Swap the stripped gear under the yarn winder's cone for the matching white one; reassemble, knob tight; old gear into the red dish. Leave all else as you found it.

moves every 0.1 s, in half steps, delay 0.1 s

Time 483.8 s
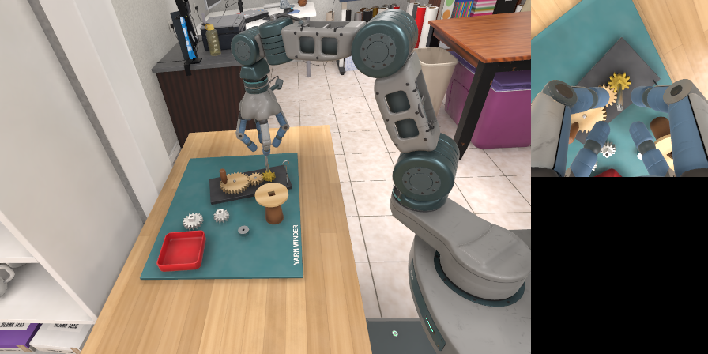C539 R489619433500600500517500401039t500472658i530500658m500530658r471500658e550548395

R500566498t500501500i498500500m500499500r501500500e499508514
R500566500i500500501
R500558500m500503502
R500548500
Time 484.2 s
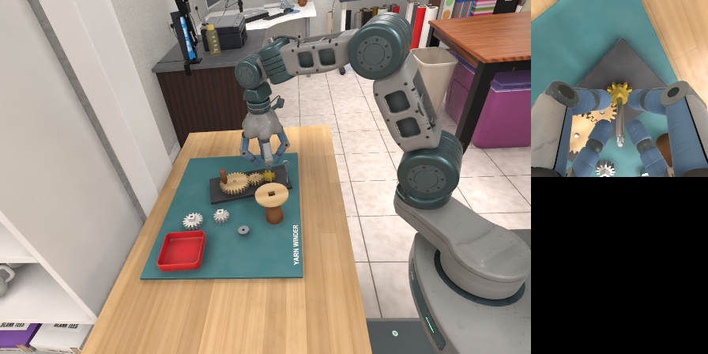C539 R489634433500600500517500401035t500473658i527500657m500527657r474500657e549550398

R500536498t500499500
R502526500
R500518500
hold
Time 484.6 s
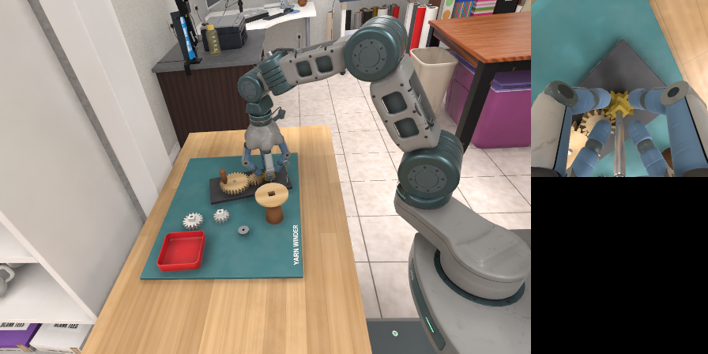C539 R489640433500600500517500401036t500473658i527500657m500527657r473500657e548550398

hold
Rt500501500i499500500m500499500r501500500
Rt500512500i488500500m500488500r512500500
hold
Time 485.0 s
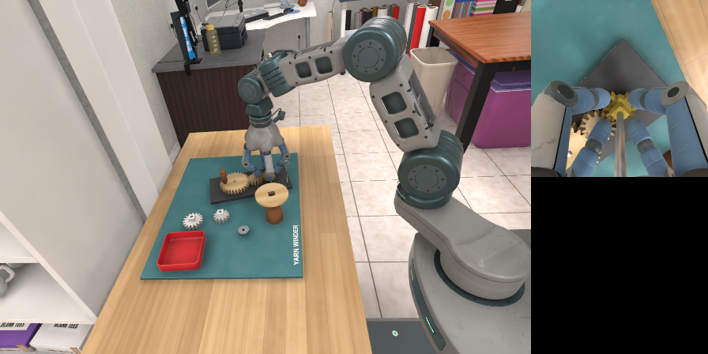C539 R489641433500600500517500401032t500475658i525500658m500525658r475500658e547551399

Rt500505499i496500499m500496499r504500499
Rt500505498i493500497m500493497r507500497
Rt500501500i499500500m500499500r501500500
Rt500505499i493500498m500493498r507500498
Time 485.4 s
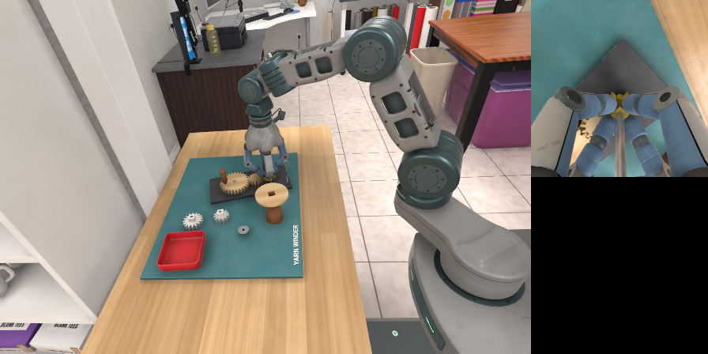C539 R489641433500600500517500401014t500484657i517500656m500517656r484500656e547551399

Rt500507497i489500495m500489495r511500495
Rt500509495i485500492m500485492r515500492
hold
hold
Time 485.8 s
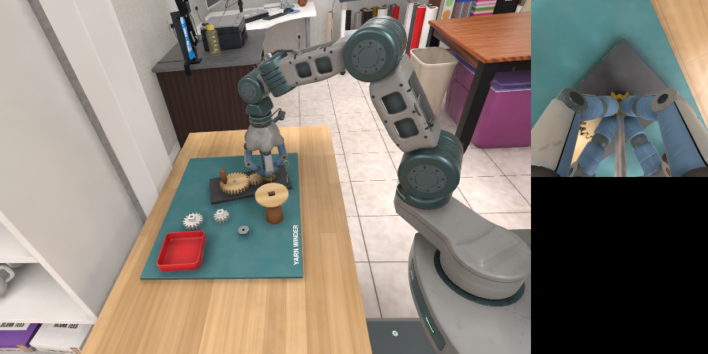C539 R489641433500600500517500401011t500485656i515500656m500515656r485500656e547551399

R500476500m500487493r513500493
R500452500
R500436500
R500434500
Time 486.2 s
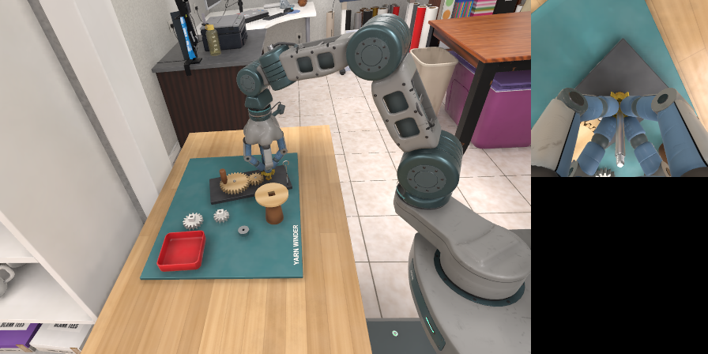C539 R489634433500600500517500401011t500485656i515500656m500515656r485500656e549550398

R500432500
R500432500
R498432500
R497436497
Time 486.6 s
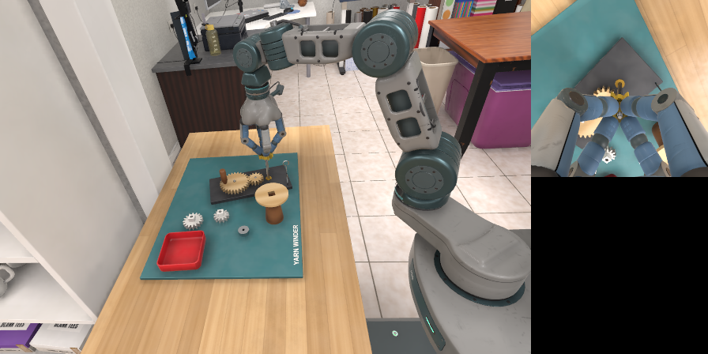C539 R489618433500600500517500401011t500485656i515500656m500515656r485500656e551547395

R487450485
R473468467
R453484446
R439496428
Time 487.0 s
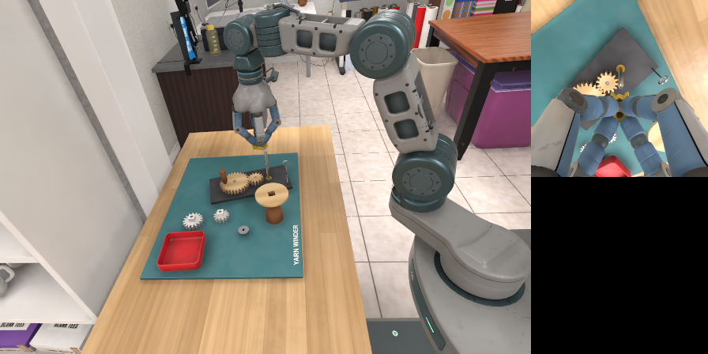C539 R484610426500600500517500401011t500485656i515500656m500515656r485500656e547547392

R433504420
R431510418
R431514420
R433518420
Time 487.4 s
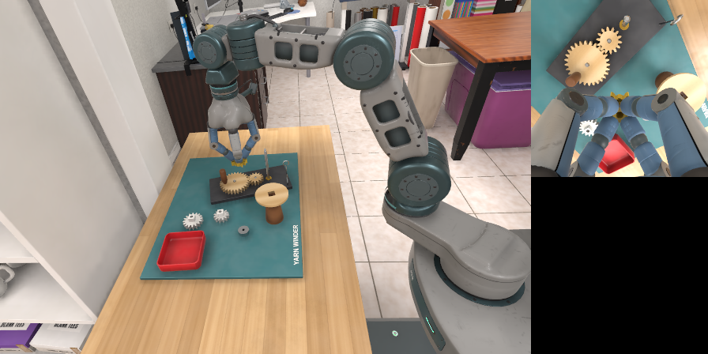C539 R471611411500600500517500401011t500485656i515500656m500515656r485500656e540549387

R432520422
R434524422
R434526422
R434530422
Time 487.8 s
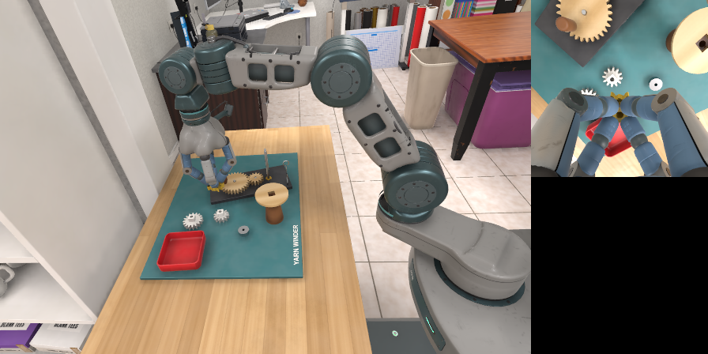C539 R455617392501600500517500401011t500485656i515500656m500515656r485500656e525553378

R436534423
R438540425
R441548430
R445554437
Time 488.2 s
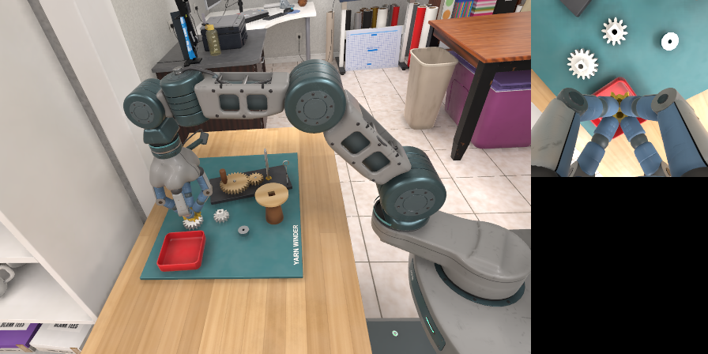C539 R441625376501600500517500401011t500485656i515500656m500515656r485500656e513560370

R461554456
R479546476
R494526492
hold
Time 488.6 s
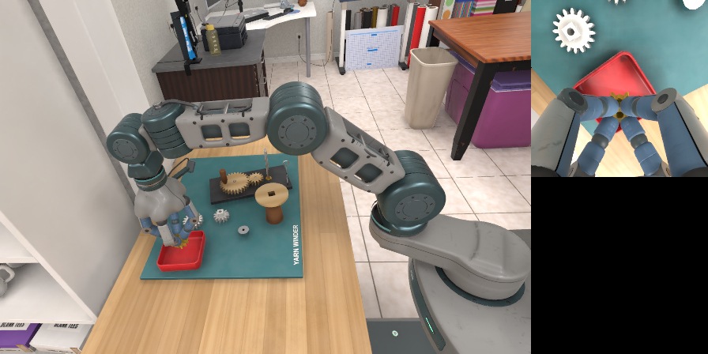C539 R436635370501600500517500401011t500485656i515500656m500515656r485500656e507565366

hold
R500498500
R500502502
R499512504
R499522506
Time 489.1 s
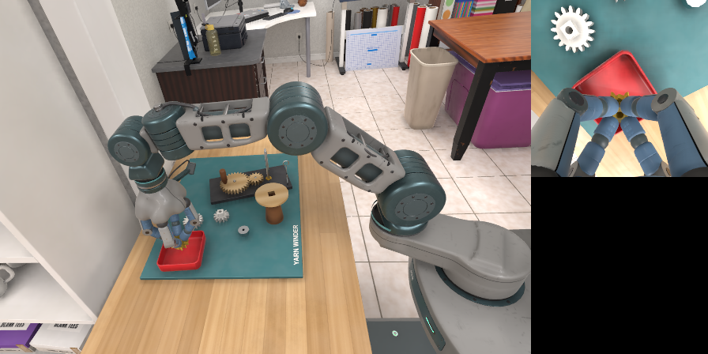C539 R436635370500600500517500401011t500485656i515500656m500515656r485500656e507565366

R497530503t500507497m500486493
R498532501e498514508
R500528500
R501522502t500505498i490500495m500490495r510500495
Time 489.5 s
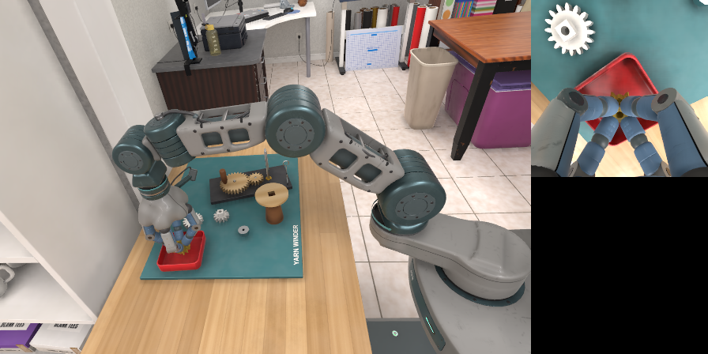C539 R435641370500600500517500401011t500485656i515500656m500515656r485500656e507567367

R500514500t500502499i496500498m500497498r504500498
Rt500499500i501500500m500501500r499500500
Rt500497500i503500500m500503500r497500500
Rt500495500i505500500m500505500r495500500
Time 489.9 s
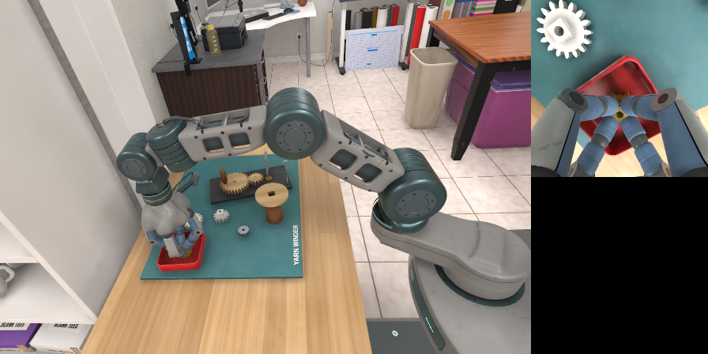C539 R435644371500600500517500401014t500484657i516500657m500517657r484500657e506568368

hold
Rt500496500i504500500r496500500
Rm500503500
Rt500498501i502500501m500502501r497500501
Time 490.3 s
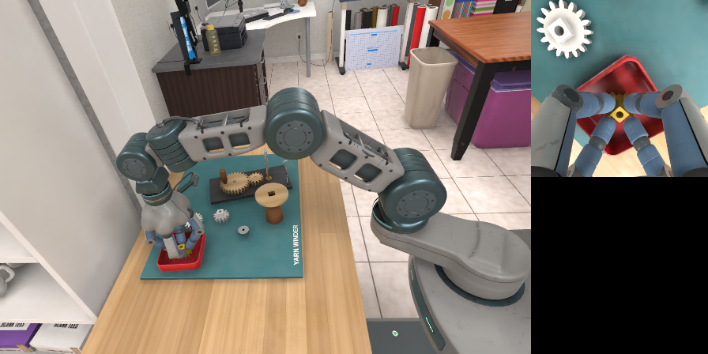C539 R435644371500600500517500401023t500479657i521500657m500521656r479500656e506568368

Rt500498501i502500501m500502501
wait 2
R500486500
R502470500t500496500i505500500m500505500r495500500
R509460513500502500500
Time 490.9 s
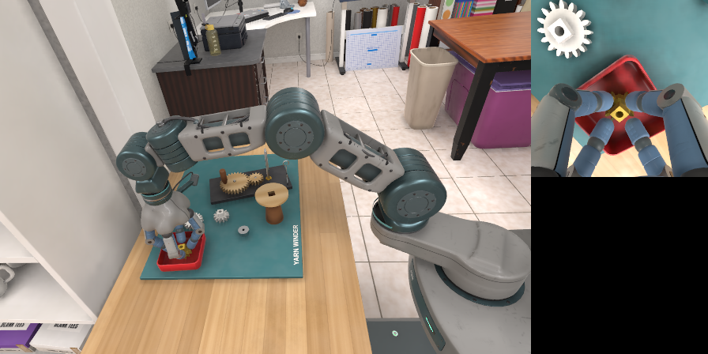C539 R435643371500600500517500401027t500477658i523500657m500523657r477500657e506567368

R520456527500504500500m500504500r496500500
R535460550500506500500
R548470565500506500500t500499500
R554484575
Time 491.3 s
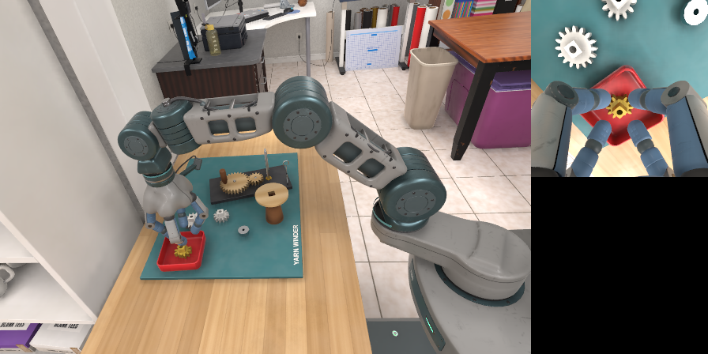C539 R441634378500600500514500401035t500473658i527500657m500527657r473500657e514561373

R555496577498504500500
R552510574500506500500
R548520567500506498500
R534528545500504498500
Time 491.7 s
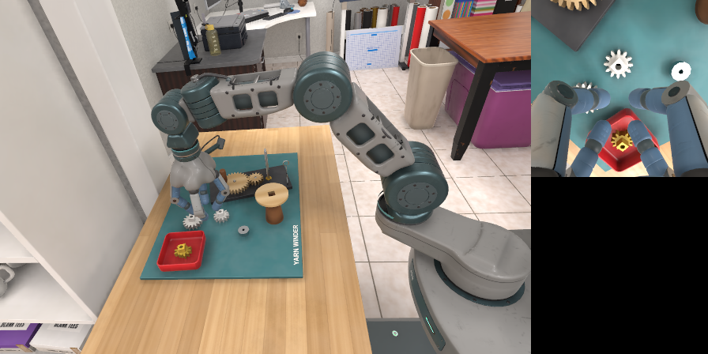C539 R451633392500600500510500401036t500472658i528500657m500527657r473500657e521557380

R521532526500504500500
R508520510
hold
hold
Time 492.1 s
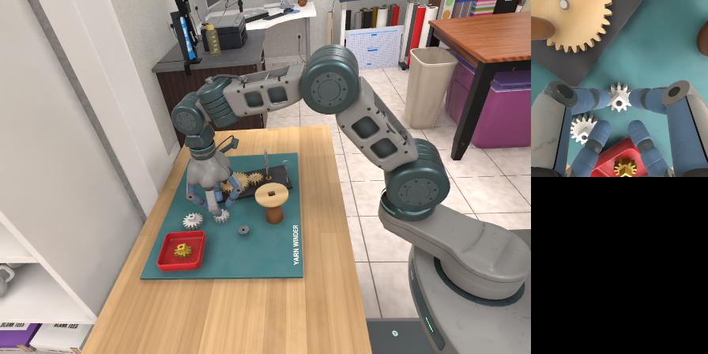C539 R456639399500600500508500400036t500472658i528500657m500527657r473500657e524557383

R500516502
R500530502
R500532502
R500524500
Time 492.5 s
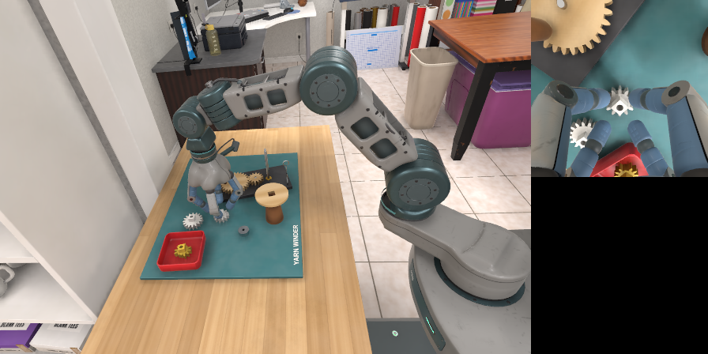C539 R456643399500600500508500400036t500472658i528500657m500527657r473500657e523558384

R502514499
hold
hold
Rt500506500i494500500m500494500r506500500
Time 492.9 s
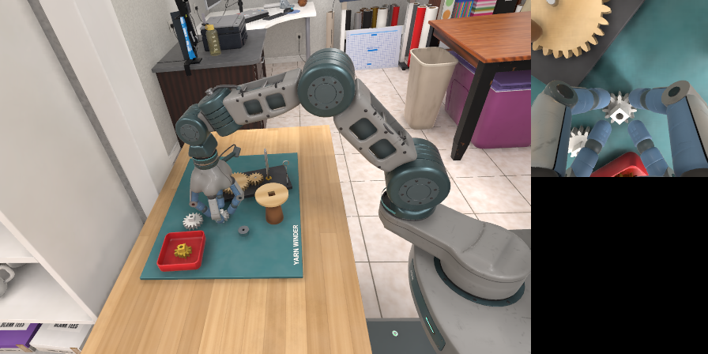C539 R456645399500600500508500400036t500472658i528500657m500527657r473500657e523558384

Rt500512500i488500500m500488500r512500500
Rt500512500i488500500m500488500r512500500
Rt500503499i496500499m500496499r504500499
Rt500505497i492500496m500491496r508500496
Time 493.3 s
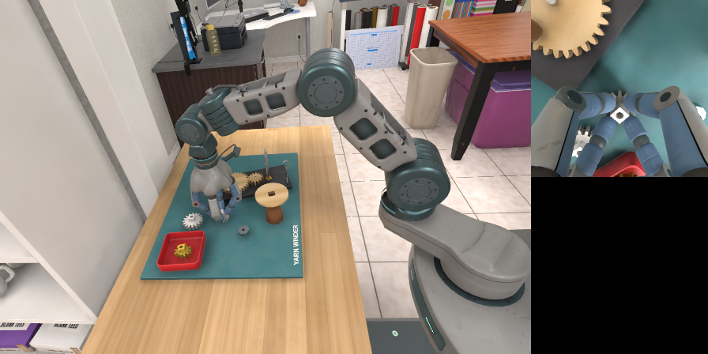C539 R456645399500600500508500400020t500481659i520500658m500520659r480500659e523558384

Rt500509494i487500492m500486492r513500492
Rt500507496i489500494m500488494r511500494
Ri489500495
Rr511500495
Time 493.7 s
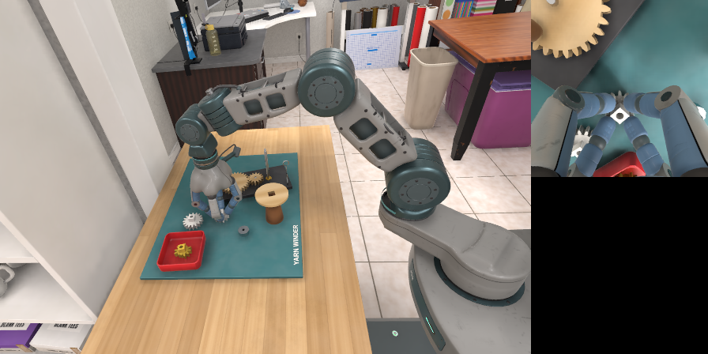C539 R456645399500600500508500400021t500480657i520500657m500520658r480500657e523558384

hold
hold
R503476505
R510452511
R523434524500498500500
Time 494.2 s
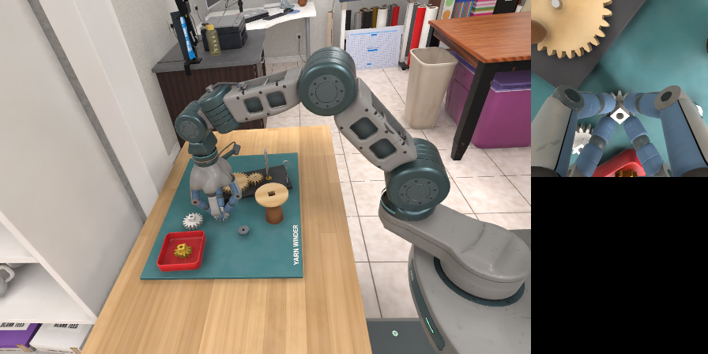C539 R457640400500600500508500400021t500480657i520500657m500520658r480500657e525556384

R536428538
R546428548500496500500
R553432554t500509496i487500494m500486493r513500494
R558440557500496498500t500510496i485500493m500484492r515500493
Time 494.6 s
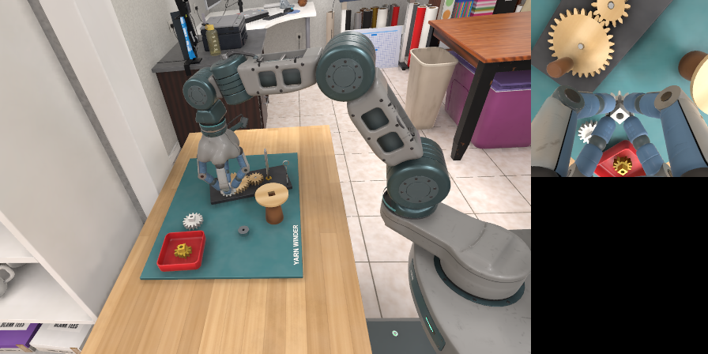C539 R466625410499600500510500401021t500480657i520500657m500520658r480500657e534551387

R560446560i485500492r516500492
R561450562499496498500
R563456563498496500500t500509496i487500494m500486493r513500494
R561466562500496500500t500508497i488500495m500488494r512500495
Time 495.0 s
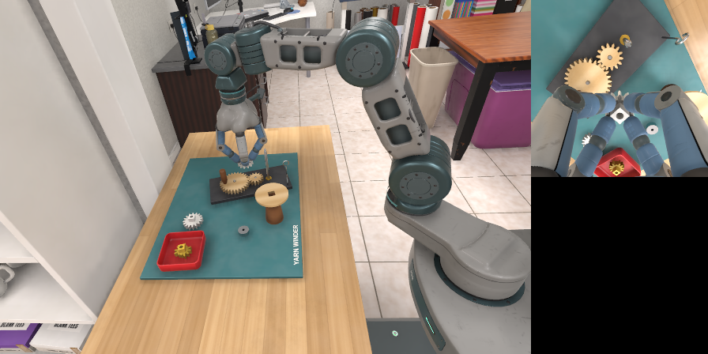C539 R479615423500600500513500401021t500480657i520500657m500520658r480500657e544548391

R558478559t500507497i489500495r511500495
R543498543500496498500e528500521
R526512527
R512512511
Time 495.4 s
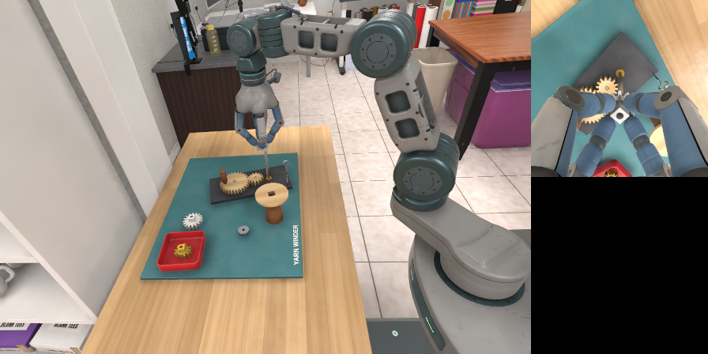C539 R489613432500600500516500401021t500480657i520500658m500520658r480500658e551548395

hold
hold
R500500500
hold
R498506500
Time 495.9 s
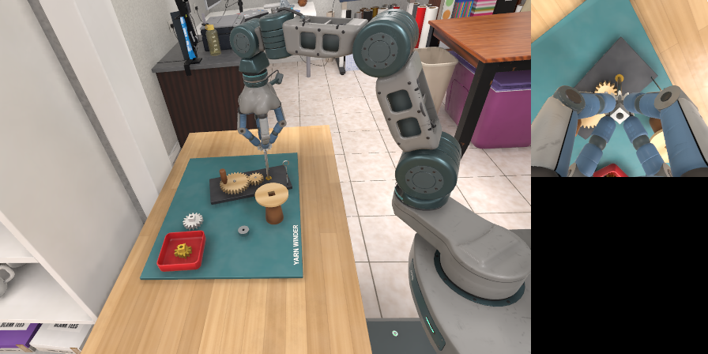C539 R489614433500600500516500401021t500480657i520500658m500520658r480500658e551548395

R500510500
R500518500
R500522500
R500516500
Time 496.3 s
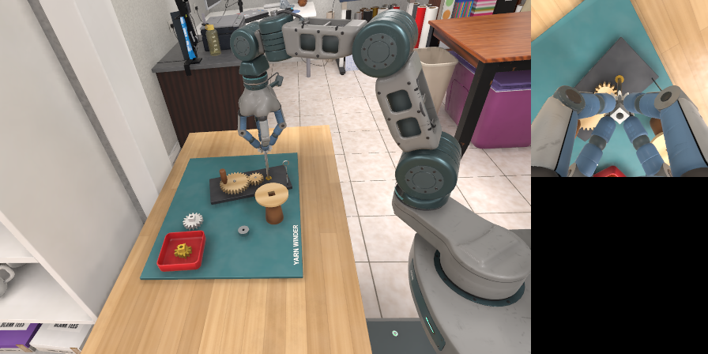C539 R489617433500600500516500401021t500480657i520500658m500520658r480500658e551548396

hold
hold
hold
R500522500
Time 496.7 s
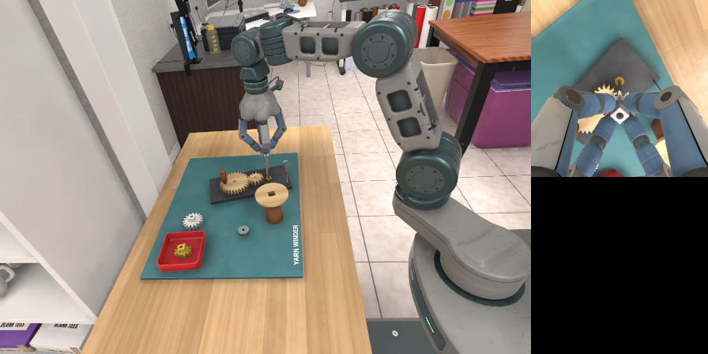C539 R489618433500600500516500401021t500480657i520500658m500520658r480500658e551548396

R500548500
R500564500
R500566500
R500562500
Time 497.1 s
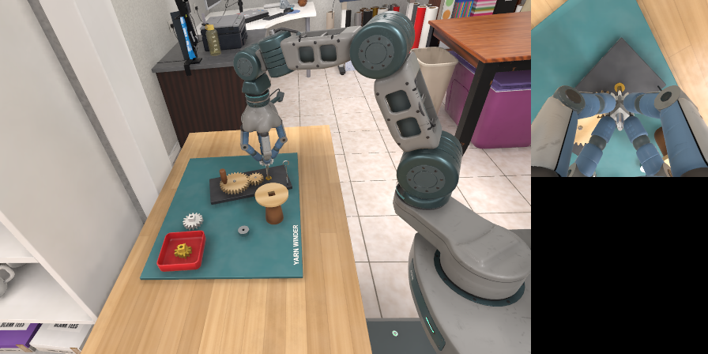C539 R489630433501600500515500401021t500480657i520500658m500520658r480500658e549549397

R500554500t500509496i487500494m500486493r513500494
R500540500t500510495i485500492m500484492r515500492
R500528498t500507497i489500495m500488495r511500495
R500514498
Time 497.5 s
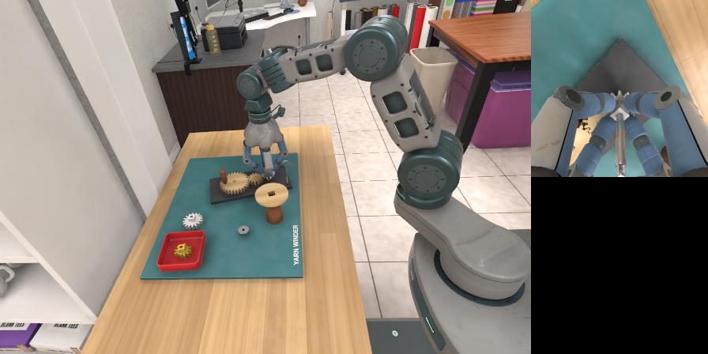C539 R489639433500600500515500401021t500480657i520500658m500520658r480500658e548550398

R500504500
hold
hold
R500506500
R500510500m500489494
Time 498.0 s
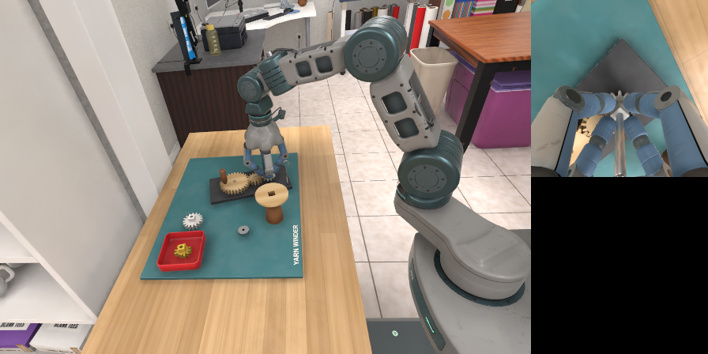C539 R489640433500600500516500401021t500480657i520500658m500520658r480500658e548551398

R500508500t500504498i494500497m500493496r507500497
Rt500497499i501500498m500501498r499500498
Rt500493500i507500500m500506500r493500500
R500502500t500492500i508500500m500508500r492500500
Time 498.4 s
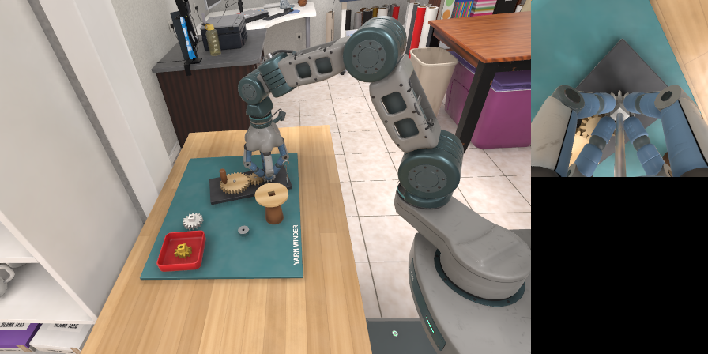C539 R489641433500600500516500401024t500478657i521500657m500521657r479500656e547551399

Rm500507501r491500501
Rr491500501
Ri501500500m500501500r493500502
R500498500r494500502
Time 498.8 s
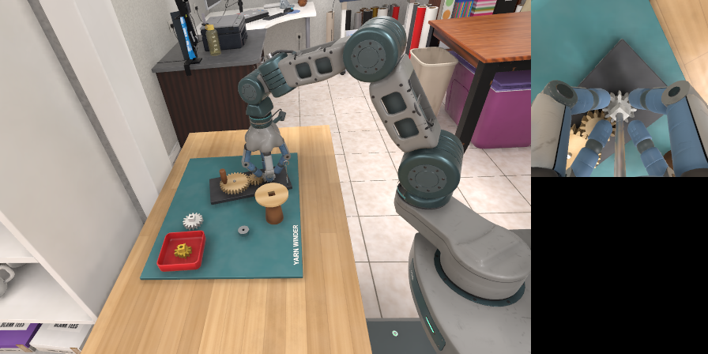C539 R489641433500600500516500401036t500472657i528500657m500528658r473500656e547551399

R500482500
R498464500r496500502
R500448500r501500500
R500440500r503500499
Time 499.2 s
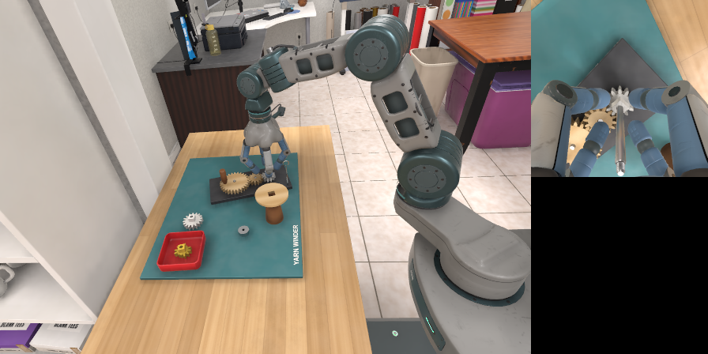C539 R489635433500600500516500401036t500472657i528500657m500528657r469500658e549549397

R500438500r504500499
R500440500
R500440500
R499442496t500493500i507500500m500507500r494500500
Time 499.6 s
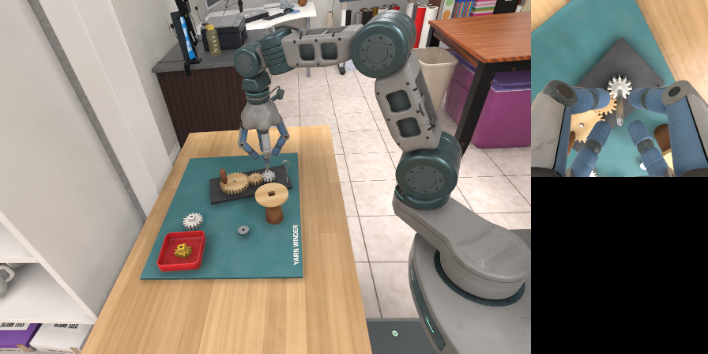C539 R489623433500600500515500401036t500472657i528500657m500528657r472500657e550548396

R500450482500498500500t500482500i518500500m500519500r482500500
R503460464t500471500i529500500m500530500r470500500
R505474435t500476500i525500500
R507488411
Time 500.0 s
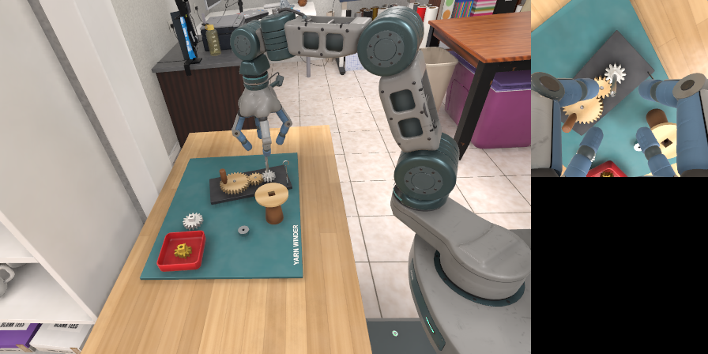C539 R490613425500600500516500401086t500447657i551500658m500552658r448500658e553545391

R507504401
R507516401
R506528405
R507538413
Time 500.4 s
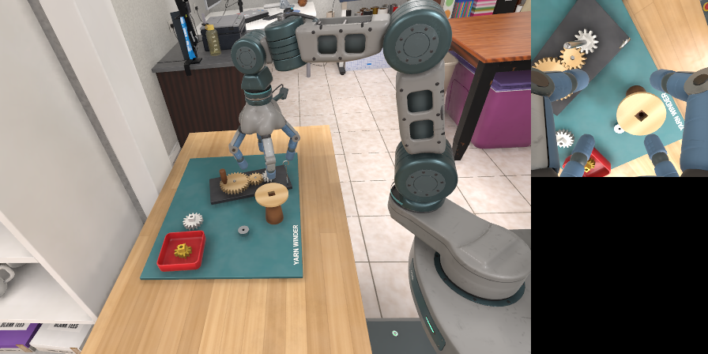C539 R491615407500600501516501401097t500442657i558500657m500558657r442500657e558543384

R505542437498498500500
R504538466
R501524486
hold
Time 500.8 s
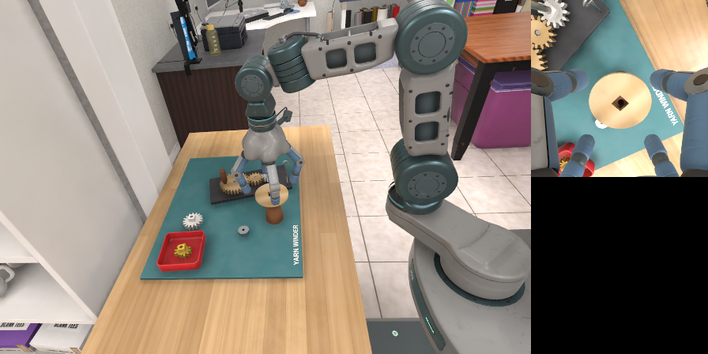C539 R492623395500600500517500401097t500442657i558500657m500558657r442500657e561542380

hold
hold
hold
R500500500
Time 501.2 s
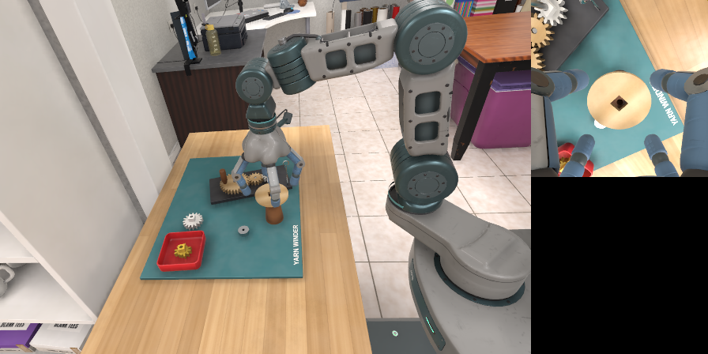C539 R492623395500600500517500401097t500442657i558500657m500558657r442500657e561542380

R500508500
R500522502
R500530502e496504509
R500528500
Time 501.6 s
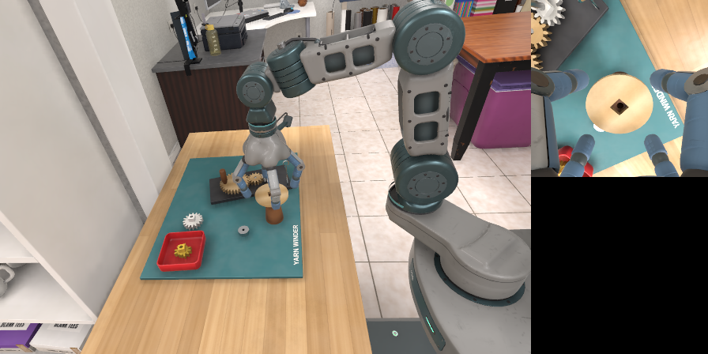C539 R492627395500600500517500401097t500442657i558500657m500558657r442500657e560542381

R502518500
R500508500
hold
hold
